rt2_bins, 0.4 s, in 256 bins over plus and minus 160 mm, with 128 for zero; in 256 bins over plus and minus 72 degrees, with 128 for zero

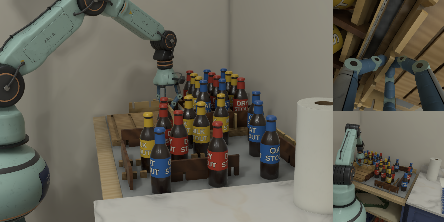R 535 299 83, 4 0 -100, -100 0 -4, 3, tips 0 -12 145, 5 6 143, -5 6 143. Base. Camera 229 -1381 511, 17 95 -25, 98 -18 -3

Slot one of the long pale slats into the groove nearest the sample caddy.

0 129 127 126 127 128 128 225 128 128 128 128 128 128 128 128 128 128 128 128
